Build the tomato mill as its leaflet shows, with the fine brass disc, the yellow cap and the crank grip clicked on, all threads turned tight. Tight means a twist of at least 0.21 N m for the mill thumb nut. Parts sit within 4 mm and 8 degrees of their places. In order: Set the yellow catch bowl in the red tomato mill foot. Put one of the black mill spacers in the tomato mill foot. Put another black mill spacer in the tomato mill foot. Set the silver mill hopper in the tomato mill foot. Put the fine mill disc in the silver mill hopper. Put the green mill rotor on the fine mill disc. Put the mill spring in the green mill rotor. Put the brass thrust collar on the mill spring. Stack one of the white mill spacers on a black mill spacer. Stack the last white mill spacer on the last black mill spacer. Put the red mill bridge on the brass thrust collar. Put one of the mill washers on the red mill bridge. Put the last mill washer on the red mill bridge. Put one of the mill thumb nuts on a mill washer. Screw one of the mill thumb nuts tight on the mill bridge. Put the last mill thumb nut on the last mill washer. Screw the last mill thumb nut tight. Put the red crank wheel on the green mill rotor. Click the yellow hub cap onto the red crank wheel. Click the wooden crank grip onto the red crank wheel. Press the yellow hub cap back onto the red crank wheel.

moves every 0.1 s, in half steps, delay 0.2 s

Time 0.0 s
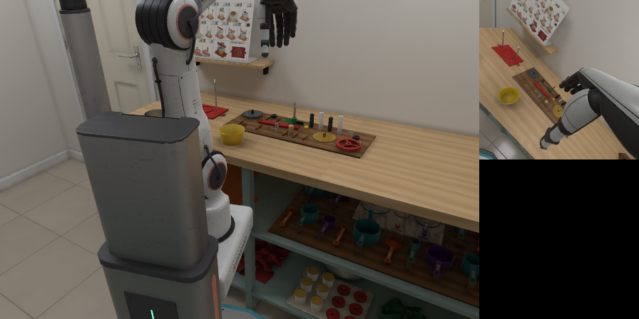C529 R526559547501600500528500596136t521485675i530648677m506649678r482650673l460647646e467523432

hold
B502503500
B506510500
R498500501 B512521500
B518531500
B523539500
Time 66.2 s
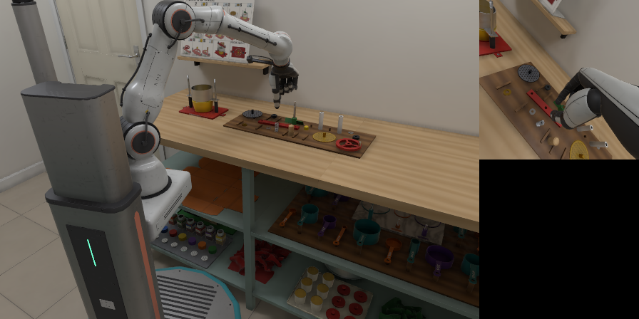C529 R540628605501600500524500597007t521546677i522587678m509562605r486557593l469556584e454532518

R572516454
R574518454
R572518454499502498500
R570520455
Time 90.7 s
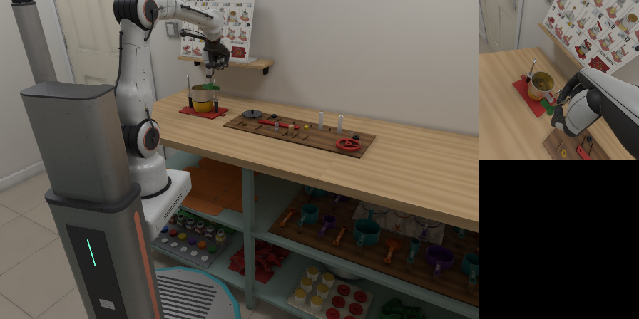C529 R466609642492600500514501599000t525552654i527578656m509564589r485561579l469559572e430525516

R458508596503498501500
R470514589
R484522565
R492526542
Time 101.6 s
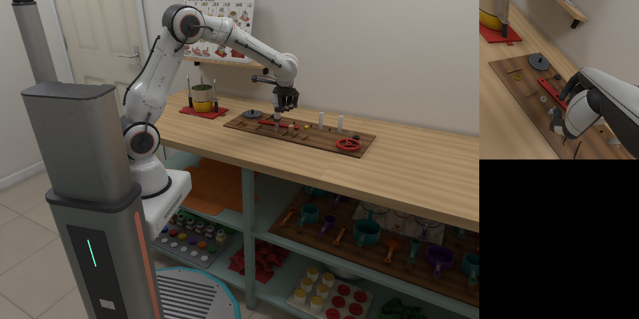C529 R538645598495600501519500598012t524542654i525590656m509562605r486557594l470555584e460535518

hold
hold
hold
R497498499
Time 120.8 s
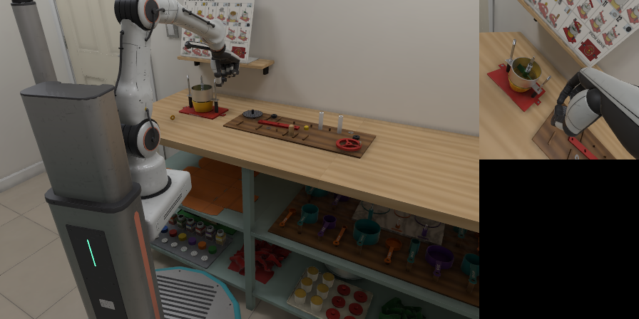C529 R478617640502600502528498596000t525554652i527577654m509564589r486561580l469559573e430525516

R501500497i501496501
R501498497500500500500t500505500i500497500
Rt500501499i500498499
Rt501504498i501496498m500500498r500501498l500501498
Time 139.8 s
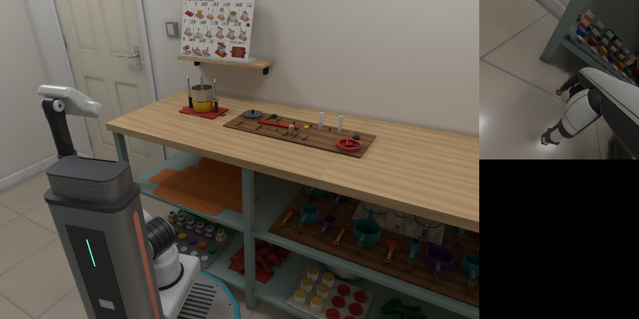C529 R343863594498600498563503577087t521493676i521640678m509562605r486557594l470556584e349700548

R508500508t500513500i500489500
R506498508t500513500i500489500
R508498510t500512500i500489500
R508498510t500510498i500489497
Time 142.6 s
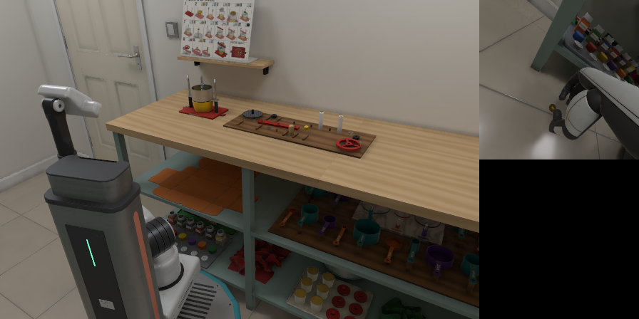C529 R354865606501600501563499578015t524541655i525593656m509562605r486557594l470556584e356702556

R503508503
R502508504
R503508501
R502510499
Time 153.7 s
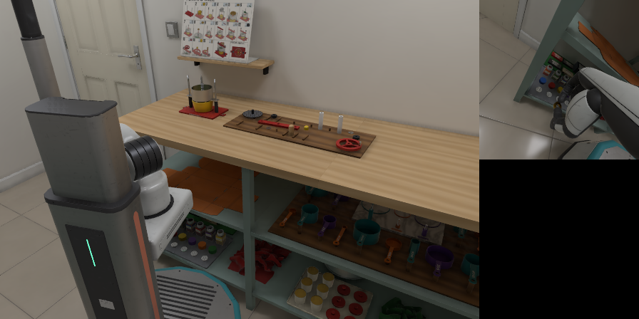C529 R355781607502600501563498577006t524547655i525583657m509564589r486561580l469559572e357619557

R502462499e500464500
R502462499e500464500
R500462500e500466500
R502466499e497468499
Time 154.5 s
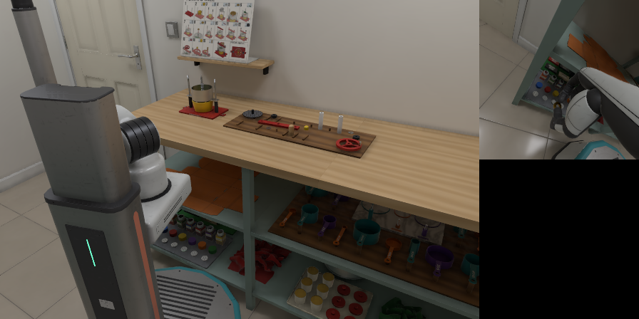C529 R355766607502600501563498577006t524547655i525583657m509564589r486561580l469559572e357604557

hold
hold
hold
R499484498
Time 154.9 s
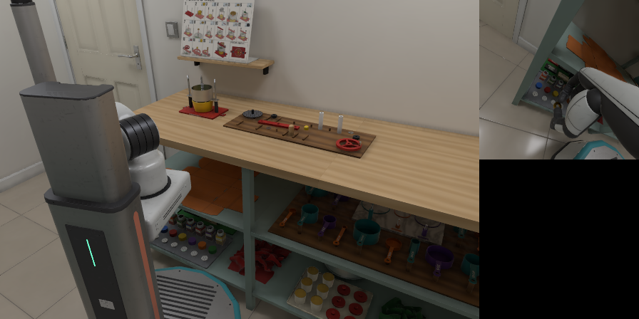C529 R355765607502600501563498577006t524547655i525583657m509564589r486561580l469559572e356603557

R498470494
R495452489
R494438485
R493424483
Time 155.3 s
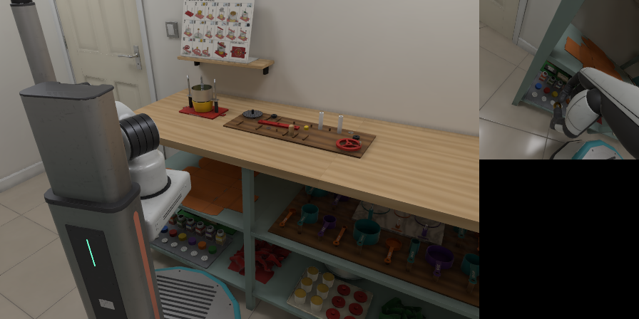C529 R354761606502600501563498577006t524547655i525583657m509564589r486561580l469559572e356600556

R492412482
R494404481
R495400483
R497402482
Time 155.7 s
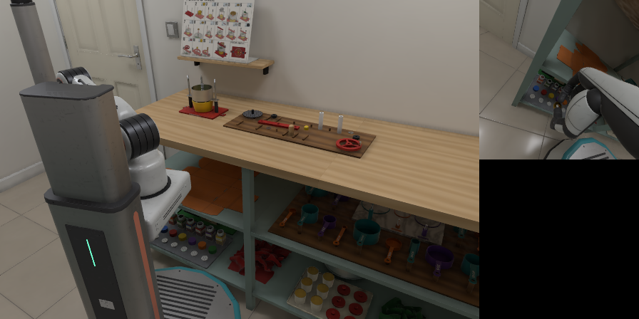C529 R353744602502600502563497577006t524547655i525583657m509564589r486561580l469559572e357585552

R497402482
R497402484
R498402486
R501402487
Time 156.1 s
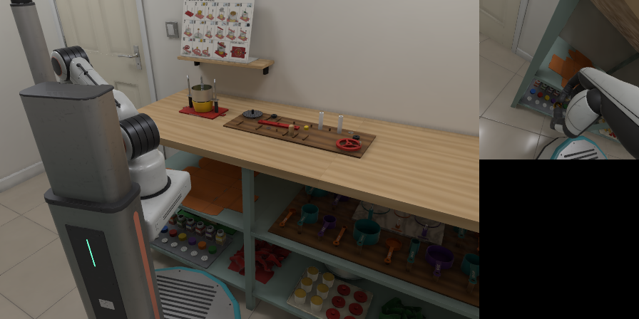C529 R352723599502600502563497577006t524547655i525583657m509564589r486561580l469559572e361566545

R503402488t501507497
R504402490
R505402491
R508400492
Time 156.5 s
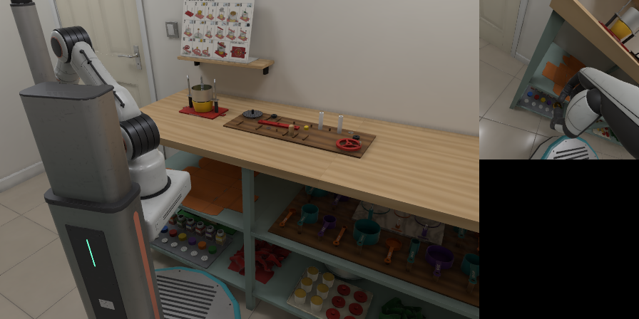C529 R352702596502600502563497577006t524547655i525583657m509564589r486561580l469559572e370550536

R510400493
R513402495
R514400498
R517402499
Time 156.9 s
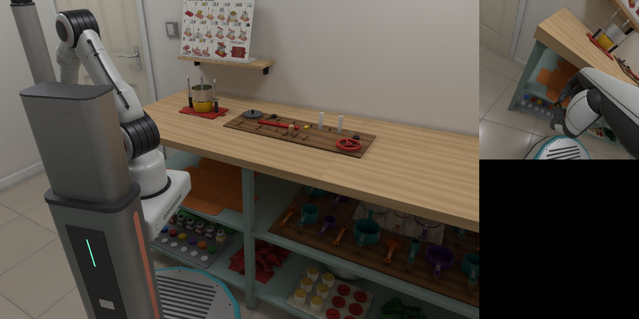C529 R354681595502600502563497577006t524547655i525583657m509564589r486561580l469559572e382537526

R520400502498498501500
R524402505497496499500
R527404508
R529406512499496498500
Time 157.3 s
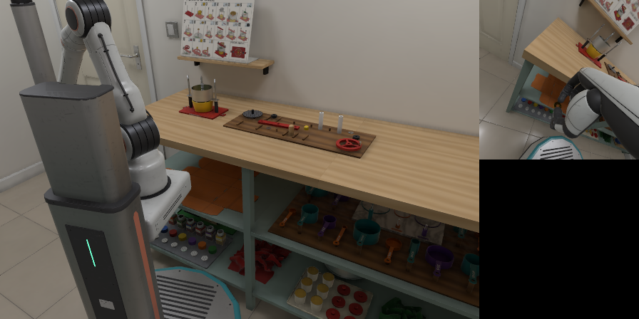C529 R358660595501600502562498578006t524547655i525583657m509564589r486561580l469559572e396528515

R534408514500494500500
R539408516500494500500
R541412520500494500500
R545416524500492500500
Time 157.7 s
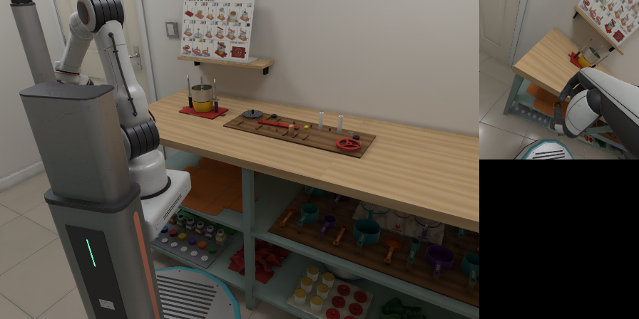C529 R364640597501600502559498580006t524547655i525583657m509564589r486561580l469559572e409524506

R551418528499490498500
R554424531499490498500
R557428537502490499500
R560434540502490499500
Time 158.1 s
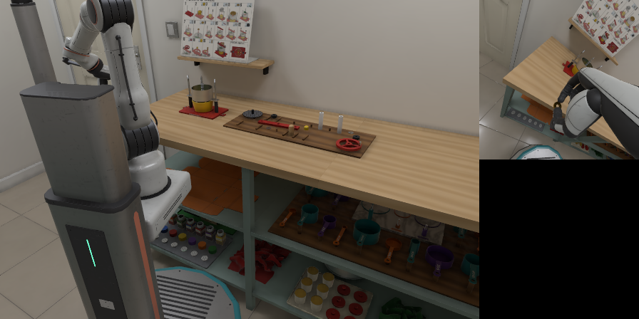C529 R374622603501600501554498584006t524547655i525583657m509564589r486561580l469559572e418522496

R566438544502490499500
R570446548502488499500
R571452550502488499500
R572460552502488499500
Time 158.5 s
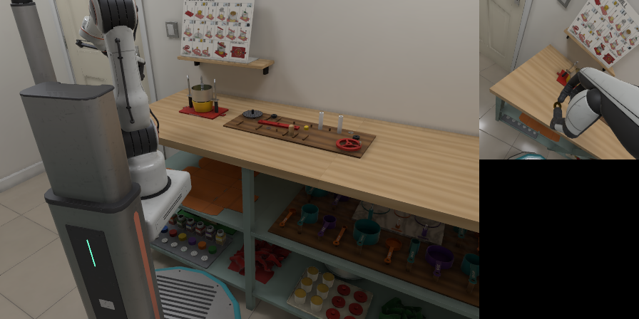C529 R388609612501600501547498588006t524547655i525583657m509564589r486561580l469559572e422523491

R573466554502488499500
R574470558502488499500
R577476559504490498500t501507496i501495498
R575484560504490498500
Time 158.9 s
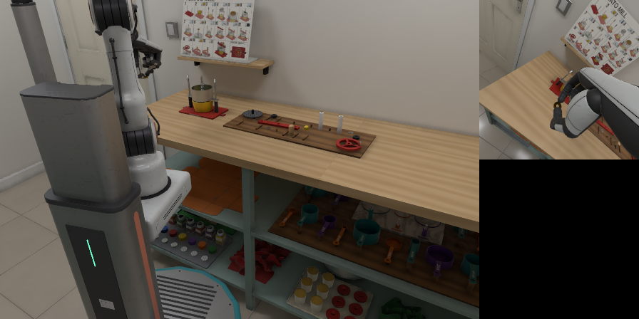C529 R403600623501600501538499592006t524547655i525583657m509564589r486561580l469559572e421523491

R577488563504488498500
R574494562502490499500
R574498562502492499500
R572504563502492499500
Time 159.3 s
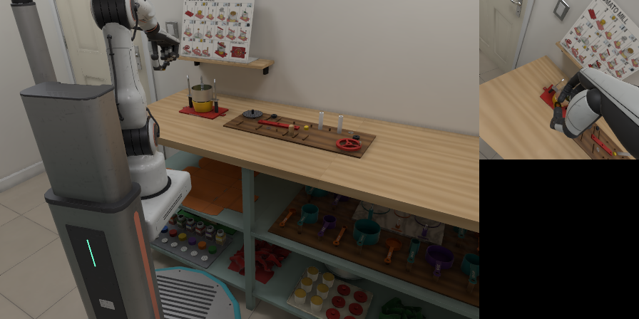C529 R419597637502600501530498595005t525547654i525584657m509564589r486561580l469559572e419523500

R574510567504490500500
R573516565504492500500
R572518563502494499500
R566524563502496499500
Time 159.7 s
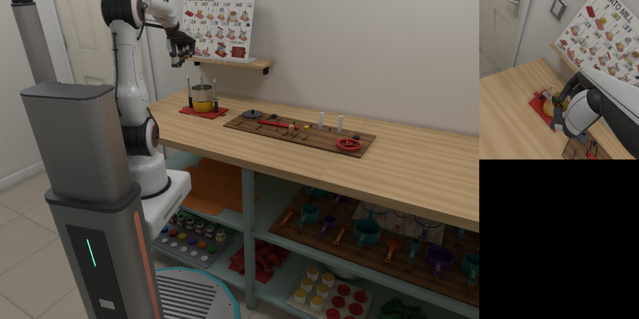C529 R435598651501600502523498597005t525547654i525584657m509564589r486561580l469559572e421524513

R563530562
R553536554
R541536541
R528534530
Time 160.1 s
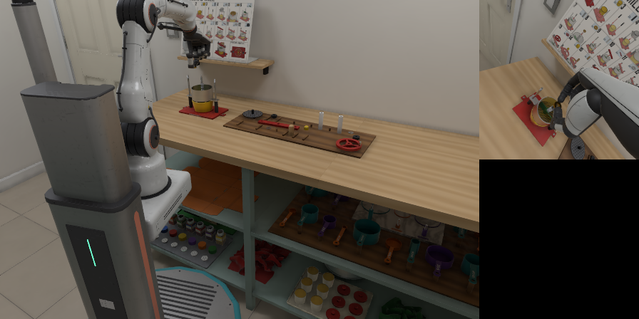C529 R449603665501600501520499598005t525547654i525584657m509564589r486561580l469559572e426529529

R514530518
R503518507
R498506501502500499500
hold
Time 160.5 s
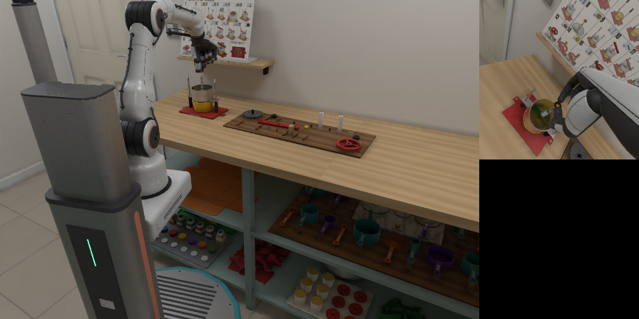C529 R455610671501600502520498598005t525547654i525584657m509564589r486561580l469559572e429533537

hold
hold
hold
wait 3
R500498496
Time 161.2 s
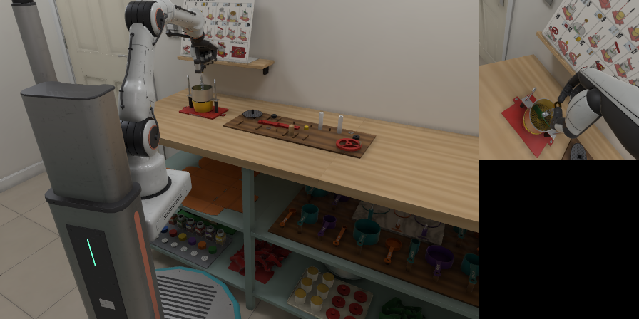C529 R455610671502600502520497598005t525547654i525584657m509564589r486561580l469559572e429533537

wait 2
R501498497
Rt500505498i501494497
hold
R500502496
R500506496
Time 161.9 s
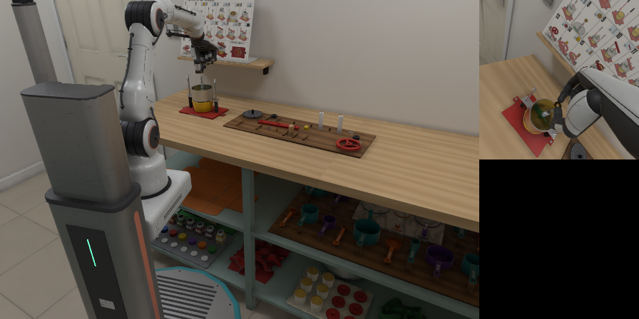C529 R455610671502600502520497598005t524547654i525584657m509564589r486561580l469559572e429533537

R500510496
R500510496500498500500
R501510497
R501508497
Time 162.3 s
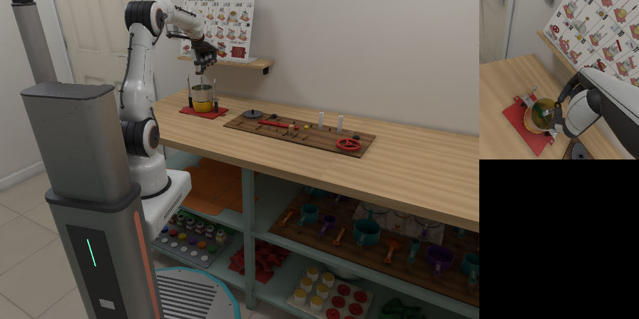C529 R455612670502600502520498598005t524547655i525584657m509564589r486561580l469559572e429533536

R501508497
R501508497
R501508497
R501510497
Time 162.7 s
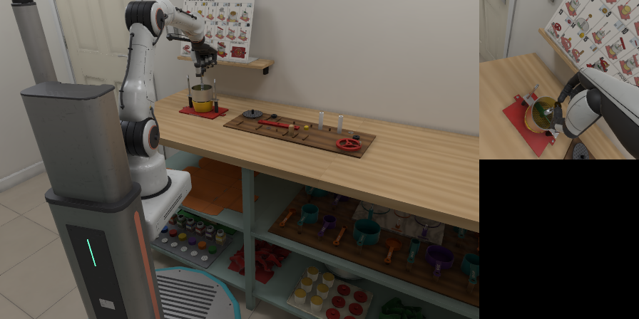C529 R455614670502600502520498598005t524547655i525584657m509564589r486561580l469559572e429533537

R499508498
R499508498
R499508498
R501510497
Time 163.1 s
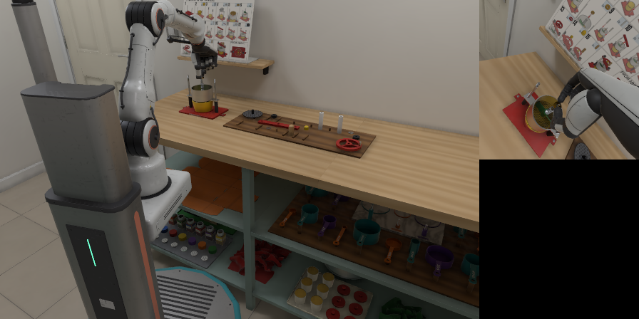C529 R455617670502600502520498598005t524547655i525584657m509564589r486561580l469559572e429534537

R501508497
R501508497
R501508497
R501510497
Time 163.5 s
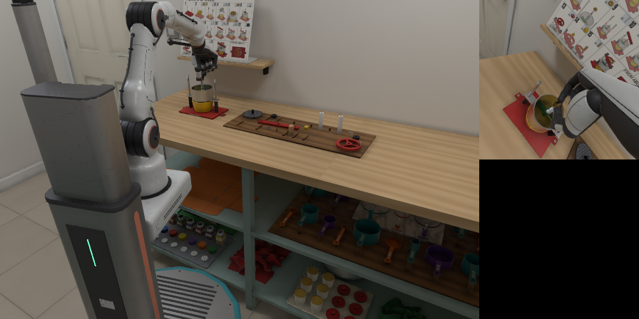C529 R455619670502600502520498598005t524547655i525584657m509564589r486561580l469559572e429534538

R501508497
R499508498
R499508498
R501508497
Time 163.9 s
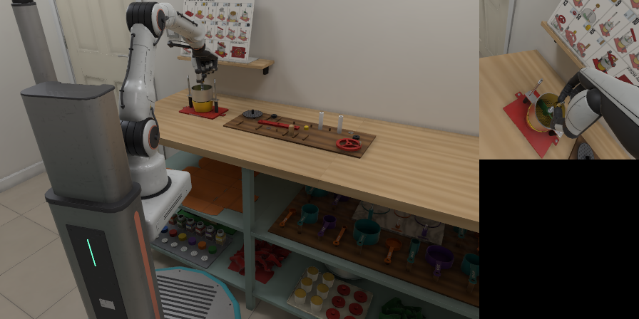C529 R455622670502600502520498598005t524547655i525584657m509564589r486561580l469559572e430534538

R501504497
hold
hold
Rt500503499i500497498
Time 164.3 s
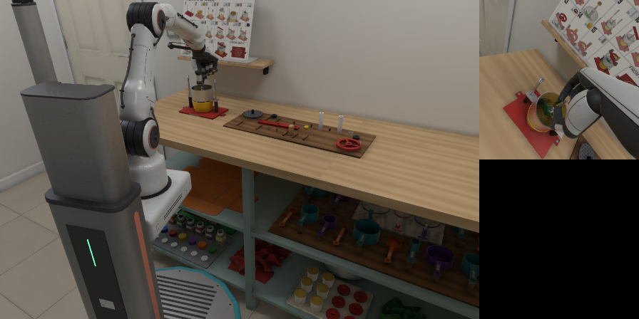C529 R455623670502600502520497598006t524547655i525584657m509564589r486561580l469559572e430534538

Rt500501500i500500501
Rt500499500i500501500
Rt500498500i500502500
Rt500497500i500503500
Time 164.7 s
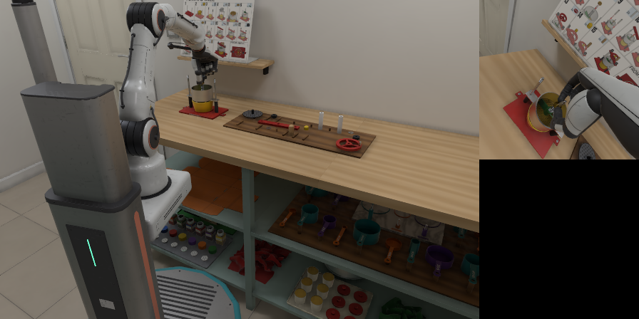C529 R455623670502600502520497598006t524547655i525584657m509564589r486561580l469559572e430534538

Rt500496500i499504500
Ri499506500m500498506r500498506l501497503
Rm500497510r500498505l501497508
Ri500502500m500497511r500496506l500498506
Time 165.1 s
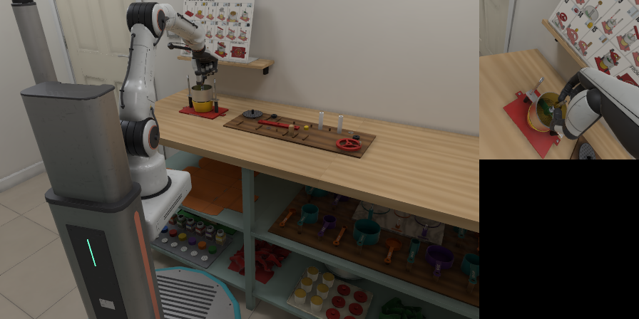C529 R455623670502600502520498598011t524543655i525588657m509564589r486561580l469559572e430535538

Rm500500509r500499507l500499504
Rm500501506r500499506l501500502
Rm500501503r500500506l501500502
R503486497m500501502l501500502
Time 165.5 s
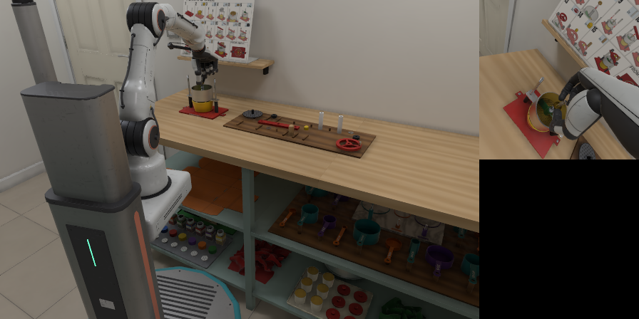C529 R455623670502600502520498598013t524542655i525591657m509561602r486557589l469556579e430534538

R507468495r500500503l500500503
R523452488501502502500
R546448476l500500503
R568454467500504500500
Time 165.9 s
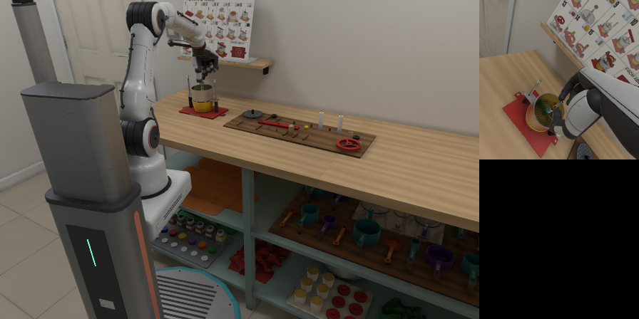C529 R456619670502600502520497598013t524542655i525591657m509562605r486557594l470556583e430534538

R583464461
R592476457498504501500
R595488453498504501500
R595494451498504501500
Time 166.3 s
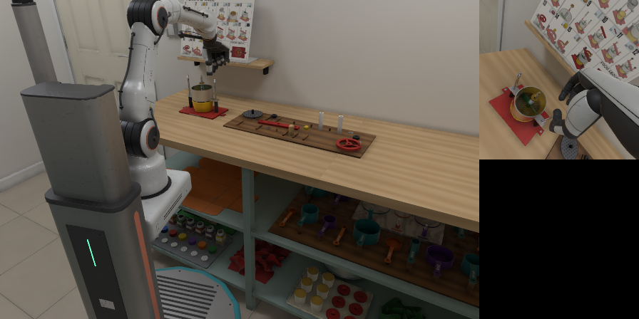C529 R471610663501600503522497597013t524542655i525591657m509562605r486557594l469556585e433532533

R595496451500506500500
R593500454
R593504452499504498500
R596506449497506499500
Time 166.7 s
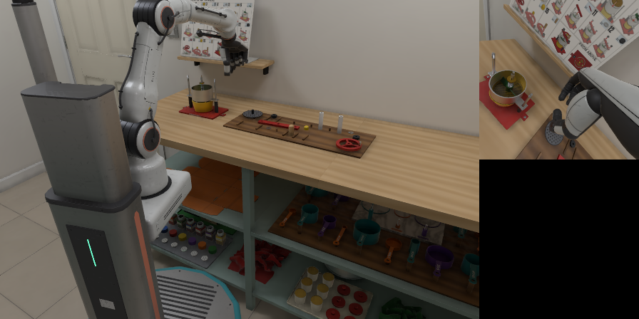C529 R491609653501600502526498597013t524542655i525591657m509562605r486557594l469556585e438531529

R596508449
R593510452500504500500
R592512450500506500500
R590512451499506498500
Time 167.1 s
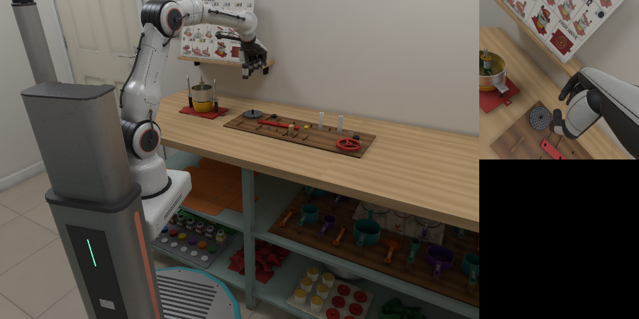C529 R512611642501600501528499596013t524542655i525591657m509562605r486557594l469556585e444533528

R591514449497504499500
R589514449499504498500
R593516448499504498500
R589516449500504500500
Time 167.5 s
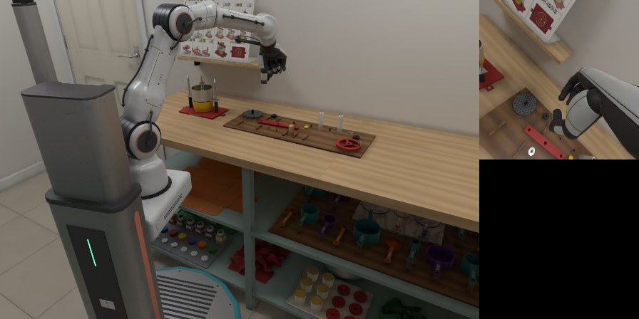C529 R532614632500600501532499595013t524542655i525591657m509562605r486557594l469556585e452535528

R591518449500506500500
R589518447499506498500
R587518448499504498500
R586520446499504498500
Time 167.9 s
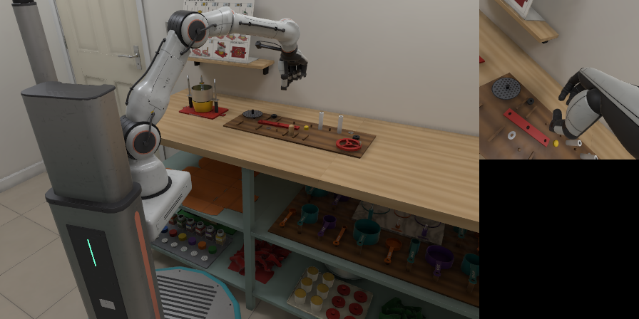C529 R552619621500600500535500594013t524542655i525591657m509562605r486557594l469556585e462540527

R586522446499506498500
R588522446499506498500
R584522447500504500500
R585524445500504500500
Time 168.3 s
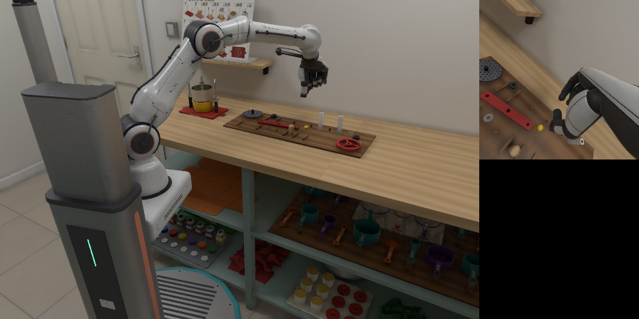C529 R571623610500600500538500592013t524542655i525591657m509562605r486557594l469556585e473548527

R584526443499504498500
R580526447499504498500
R578528448499506498500
R565528453
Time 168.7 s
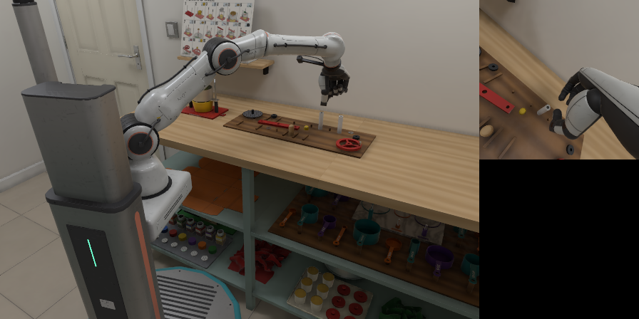C529 R590629598500600499541501591013t524542655i525591657m509562605r486557594l469556585e486560525

R546524465
R526516480
R510506492
hold
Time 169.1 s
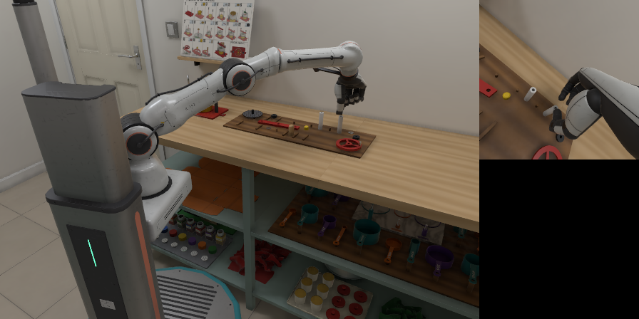C529 R603635589500600499543501590013t524542655i525591657m509562605r486557594l469556585e496576523

R496496500500502500500
hold
hold
R496508502501500497500
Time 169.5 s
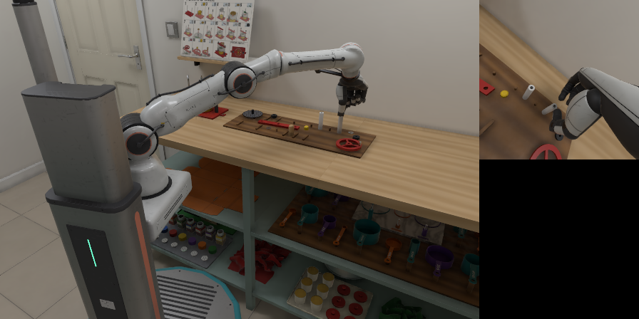C529 R604636589500600499544501590013t524542655i525591657m509562605r486557594l469556585e497578523

R494520502
R494528500
R497530499
R498528496
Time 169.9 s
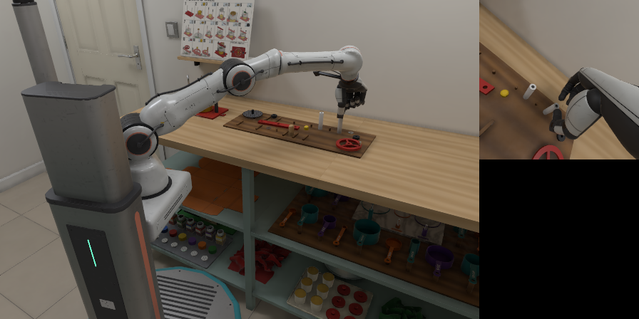C529 R603639589500600499544501590013t524542655i525591657m509562605r486557594l469556585e496576523

R497522497
R497510499
R497502499
hold
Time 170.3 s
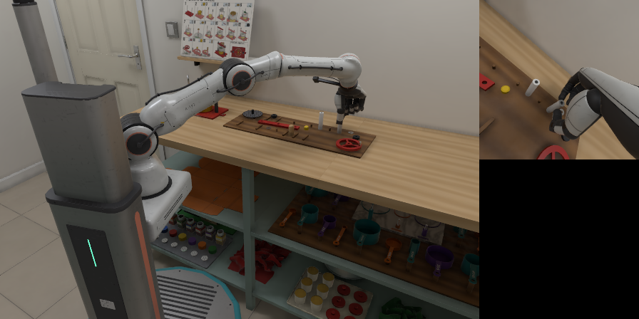C529 R603645589500600499544501590013t524542655i525591657m509562605r486557594l469556585e496576523

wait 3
R497496499
R496496500
hold
hold
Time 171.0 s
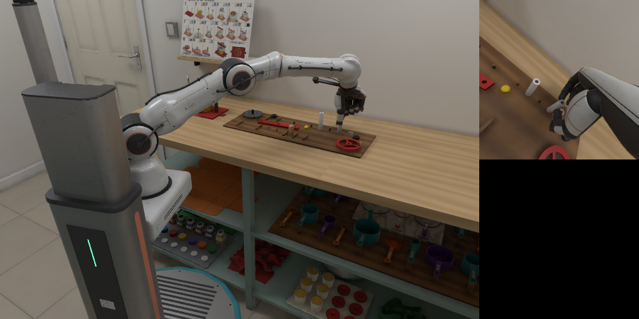C529 R603645589501600499544500590013t524542655i525591657m509562605r486557594l469556585e496576523

hold
Rt500505500i500494500
hold
Ri501494500
Rt500503500i501494500
Ri501494500
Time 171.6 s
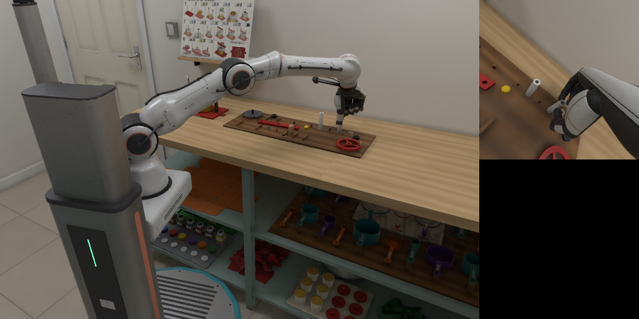C529 R603645589501600499544500590008t524546655i525587657m509562605r486557594l469556585e496575523

Rt500499500i500499499
Rt500500499i500498498r500500499l501500499
Rt501503498i501496497m500500496r500500496l501501497
Rt501505497i501495497l501501496
